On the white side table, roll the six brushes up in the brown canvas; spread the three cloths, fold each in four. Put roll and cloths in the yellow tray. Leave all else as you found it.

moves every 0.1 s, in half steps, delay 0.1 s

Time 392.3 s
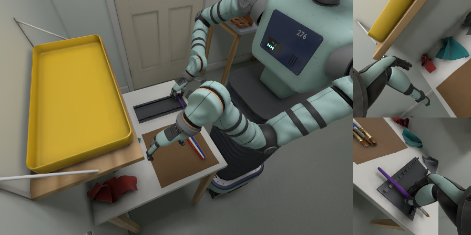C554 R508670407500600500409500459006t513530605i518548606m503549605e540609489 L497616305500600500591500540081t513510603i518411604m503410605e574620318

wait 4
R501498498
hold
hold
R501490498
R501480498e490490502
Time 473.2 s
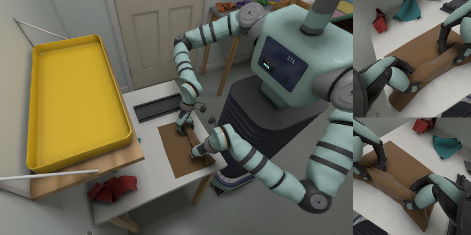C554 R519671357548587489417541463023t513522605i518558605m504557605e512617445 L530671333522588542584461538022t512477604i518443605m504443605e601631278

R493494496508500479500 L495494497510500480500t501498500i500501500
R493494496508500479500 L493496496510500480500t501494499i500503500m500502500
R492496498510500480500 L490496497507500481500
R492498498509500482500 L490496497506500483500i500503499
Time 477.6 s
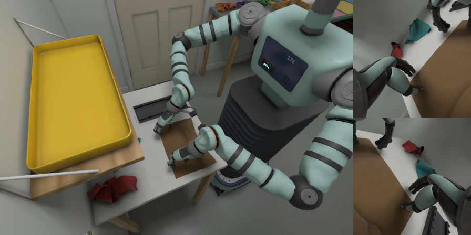C554 R493669355500600500417500444036t513515605i518564605m503563605e511613442 L508669318500600500597500524036t513485604i518436605m504437605e593626280

R505512503 L499512502
R505512503 L500512500
R505510503 L500510500500498500500
R504506502 L502506501
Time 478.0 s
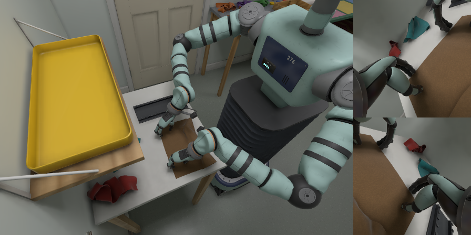C554 R493672355500600500417500444036t513515605i518564605m503563605e512615442 L508672318500600500597500524036t513485604i518436605m504437605e593628281

R504502502
L502498501
hold
hold
hold
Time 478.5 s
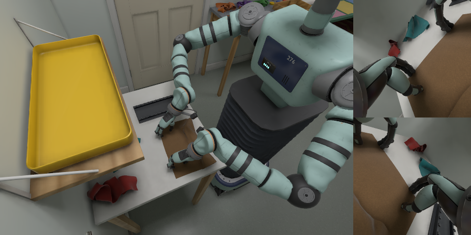C554 R494673355500600500417500444036t513515605i518564605m503563605e512616442 L508673318500600500597500525036t513485604i518436605m504437605e593628281

R502500501 L502498501
R502502501 L502500501
R502504501 L502500501
R502504501 L502500501
R502506501 L502500501
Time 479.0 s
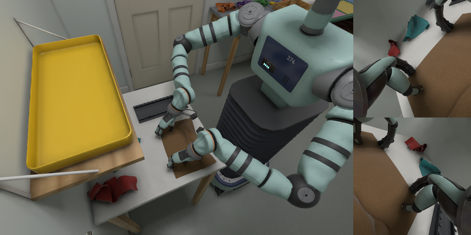C554 R494674355500600500417500444035t513515605i518564605m503563605e512616442 L508674318500600500597500525036t513485604i518436605m504437605e593629281

Rm500501500 L502502501
hold
L500502500
hold
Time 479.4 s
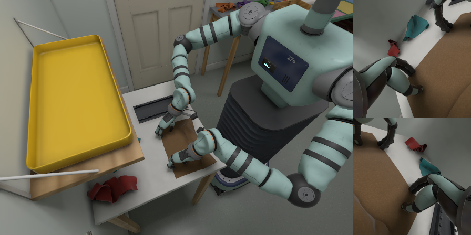C554 R494674355500600500417500444036t512515605i518564605m503563605e512616442 L508674318500600500597500525036t513485604i518436605m504437605e593629282

R502504501t501499500 Lm500499501
Rm500501501
Ri500499500 Lt499499501
Li499500501
hold
Rt501500500 Lt500498500i500502500m500501500
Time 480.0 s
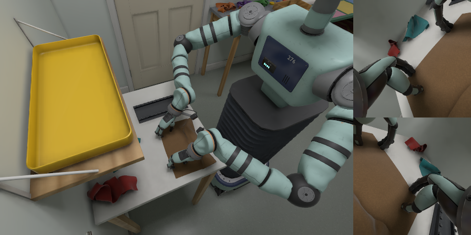C554 R494674355500600500417500444036t512515604i518564605m503563605e512616442 L508674318500600500597500525036t513485605i518437606m504437605e593629282

Rt501507499i500496500m500498500 Lt500492499i500505499m500503500
Rt501514497i500491498m500496499 Lt501487497i500508498m500505499
Rt501519496i499488498m500494499 L503502499t501489498
R501504503i499489498m500494499
R501504503t501508499i500494499m500495500 Lt500499500i500501500
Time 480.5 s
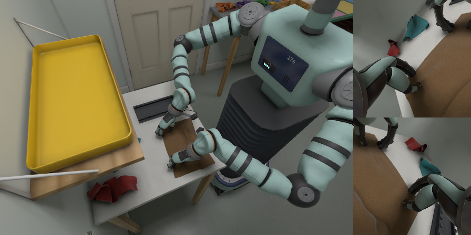C554 R494674355500600500417500444019t513526602i518556604m503560604e512617442 L508674318500600500597500525021t513475603i517443604m504441604e593629282

Rt499487503i501508502m500504502 Lt499502501i500499501
R502496501500500500500i501512503 L502496501t499503501
Ri500513503m500507503 Lm500501501
Ri500509501m500505501 Lt500501500
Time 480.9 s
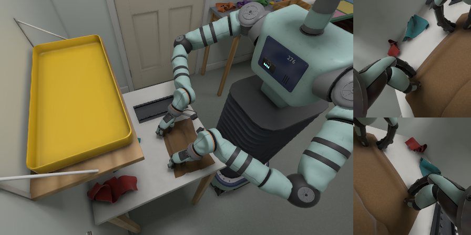C554 R494674355500600500417500444021t513524603i518557605m503559605e512617442 L508674318500600500597500525020t513475604i518443605m504442604e593629282

Ri500506500 Li500501500
Lt500499500m500501500
Ri500502500 Lt500504501i500498501m500499501
R501502503i500501500 L502500501t500506501i500496501m500496501
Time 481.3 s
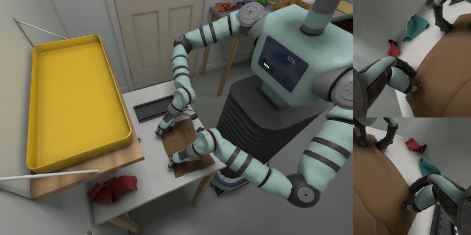C554 R494674355500600499417499444032t512519604i518565606m504563605e512617442 L508674318500600500597500525020t513476604i517444605m504443605e593629282

R501504503i500499500 L502502501i500495500m500495500
Rm500500501 Lt500502500i500497500m500497500
Ri500498500 L500504500500500500500m500498500
R498506504i500497500m500499501 Lt500498500i501500500
Lt501490498i500505499m500502499
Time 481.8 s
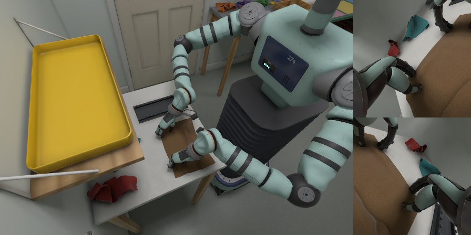C554 R494674355499600499417499444032t512518604i518564606m504562605e512617442 L508674318499600500597501525028t513481604i517441605m504440605e593629282

R500506504i501497500 Lt501482496i500510498m500505499
Rm499499500 Lt502480494i499512497m500506498
Ri500497499 L501502503t501485495i500509497m500506499
Rt500499500 L503502504t501491497i500507498m500505499
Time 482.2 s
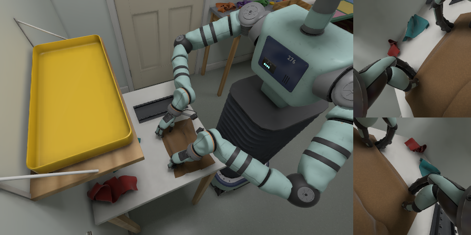C554 R494674355499600499417499444030t513518604i518561606m504561605e512617442 L508674318500600500597500525004t514464600i517450603m504445603e593629282

Rt500499501 Lm500503500
L502502501t500496499
Ri500501501 Lt499498500i500504500m500501501
Lt499502501i500502500m500500501
R501504503 Lt499504502i500500501m500499501
Rt500497500m501500501 Lt499504502i500499501m500499501
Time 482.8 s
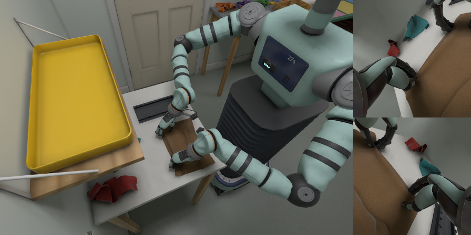C554 R494674355500600500417500444028t513519605i518560605m503561605e512616442 L508674318499600500597501525001t514464601i518452603m504449603e593629282

R501506503i500501500 L502504501t499505502i500498501
Li500497501
Lt499504501m500498501
L502504501
Ri500501500 Lt500504501i500497501
R501504503m500501500
Lt500504501
R501506503i500501500
L502502501
Lm500498501
R501504503 L500504500t500503501i500497501
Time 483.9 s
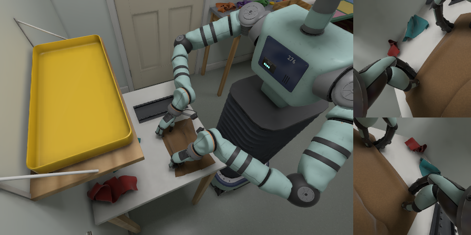C554 R494674355500600499417499444030t513518604i518561605m504561605e512617442 L508674318499600500597501525007t513469603i517450604m504448604e593629282

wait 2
Rm499501501
R499506502
hold
L502504501
R501504503
hold
R501506503
hold
L502502501
Rt501500500
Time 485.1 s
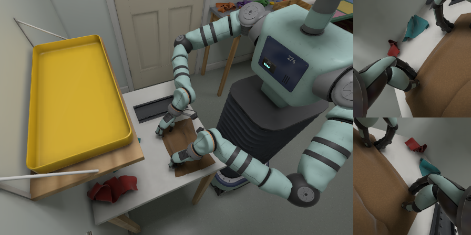C554 R494674355500600499417499444031t513517604i518561605m503561605e512617442 L508674318499600500597501525009t513470603i517450604m504448604e593629282

L502504501
Rm500501500
hold
Lt500502501
Rm501501501
hold
Ri500499500
Rt500500501 L500504500
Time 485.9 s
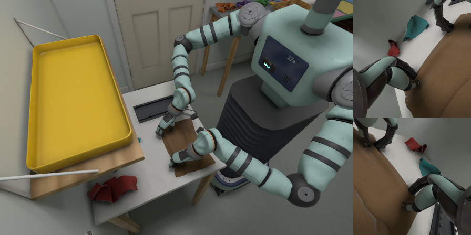C554 R494674355500600499417499444030t513518604i518561605m504561605e512617442 L508674318499600500597501525009t513470604i517449604m504447604e593629282

hold
hold
R499506502
Rm499500500
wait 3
Rt500500499
R501504503
hold
R499504502
Ri500501500
R501506503 Lt500503501
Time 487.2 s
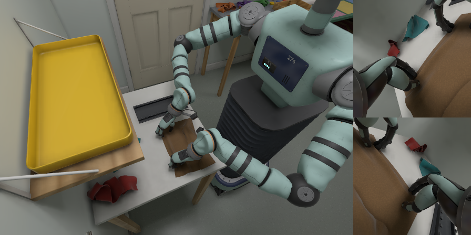C554 R494674355500600499417499444030t513518604i518560605m503560605e512617442 L508674318500600500597500525010t513470604i517449604m504447604e593629282

Lt500504501
Rm501501501 Li500498501
Lt500505501
Lt500506501m500499501
Rt500500501 Li501497501
Rm500501501 Lt500506501
L502504501
Lt500505501i500497501
hold
R499506502 Li500497501m499499501
Rm499501501
R501504503
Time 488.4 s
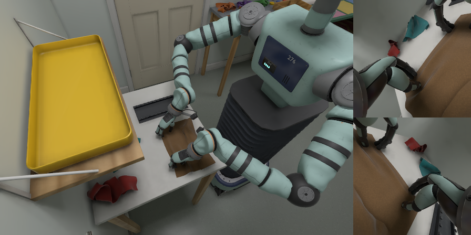C554 R494674355500600500417500444030t513518605i518561605m504560605e512617442 L508674318499600500597501525016t513476605i518447606m503447605e593629282

hold
R499506502 L503504499t500502500
Lm500499500
Rt500499499
Rm500502500 Lt499500500i500498500
R501504503
R501504503 Lt499499500
Lt500500501
Ri500499500 Lt500495499i500503499m500502499
R501506503t500500501 Lt501490497i500507498m501504499
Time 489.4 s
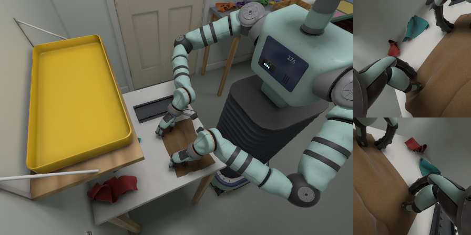C554 R494674355500600499417499444031t513517604i518561605m503561605e512617442 L508674318499600500597500525018t513476605i518446605m503446605e593629282

L500506500t501489497i500508498
Lt501493498i500505499
L502502501t500499500i500501500
Lt500502501i500499501
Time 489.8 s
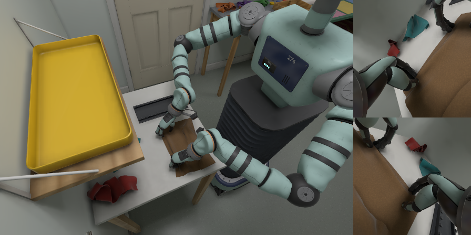C554 R494674355500600500417500444030t513518605i518560605m503561605e512617442 L508674318499600500597501525002t514466602i518453603m504451604e593629282

R499506502m501501501 L502504501t499503501i500498501
R499504502 Lt500503501
Ri500500501 Lt500504501
R501506503 Li500497501m499499501
R501506503
Lt500504501
Ri500501500m499501501
hold
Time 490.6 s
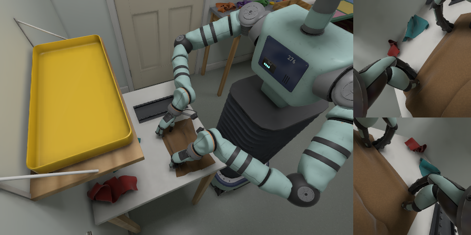C554 R494674355500600499417499444030t513518605i518560606m504561606e512617442 L508674318499600500597501525005t513469603i518452604m503451604e593629282

hold
R501504503
Ri500501499 L502504501
R499506502m500501500
Rt500500499
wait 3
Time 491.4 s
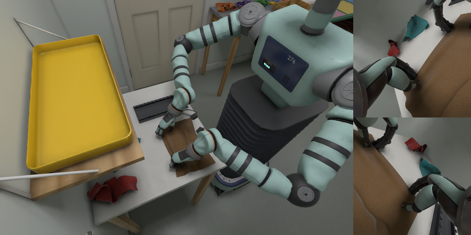C554 R494674355500600500417499444030t513518604i518561605m503561605e512617442 L508674318499600500597501525006t513470603i518452604m503451604e593629282

Ri500500501
Rt500501501
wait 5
Li500497501m500498501
Lt499503501
Li500496501
R501504503 Lm500497501
Lt500504501i500496501
Lt500504502i500496502
Rm500500501 Lm500497502
R499506502 L503504499t500504502i501496502
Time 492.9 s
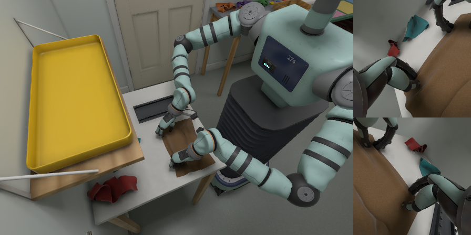C554 R494674355500600499417500444030t513519605i518561606m503561605e512617442 L508674318499600500597501525009t513471604i517450605m503449605e593629282

Rt500499499 Lt500505501
L500504500i501496501
R501504503i500500499 Lm501498500
R501504503 Li500496500
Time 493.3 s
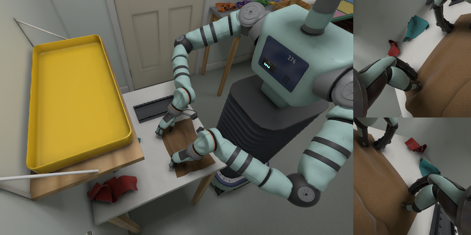C554 R494674355499600499417499444030t513518604i518560606m503560606e512617442 L508674318499600500597501525013t513474605i518449606m503448606e593629282

R501506503m500501500
Lt500501500i500497500
Rt500500501i500500501 Lm499500500
R501506503 Lm499501500
Rt500500501 L502502501m499500500
Lt500494499i500504499m500502499
